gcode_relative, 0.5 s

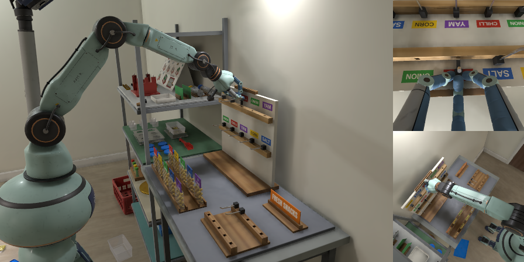R 754 31 371, 77 2 -63, 31 85 42, 11, tips 0 -15 147, 13 9 147, 8 -5 130. Base. Camera 102 -1073 636, 35 88 -31, 92 -38 -4

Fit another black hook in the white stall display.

G91 G1 X1.0 Y0.8 Z-12.4 A0.0 B0.0 C0.0 S0.0
